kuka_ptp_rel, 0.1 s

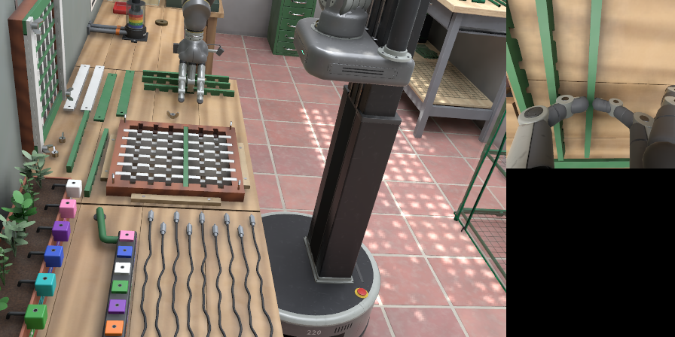R joints 62 58 31 113 -70 33 -83, 448 -254 800, 0 3 -100, 0 100 3, 5, tips 0 -16 159, 30 125 157, 0 13 161, -30 124 157. Torso joints 850. Base. Camera 512 1468 1600, -16 -83 -54, -99 10 13

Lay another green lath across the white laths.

PTP_REL {A1 0.14, A2 -0.32, A3 0.19, A4 0.21, A5 0.17, A6 0.14, A7 -0.16}
GRIP(0.0)
SET_index({index_x 0.0, index_y -2.0, index_z 2.0})
SET_ring({ring_x 0.0, ring_y -3.0, ring_z 2.0})
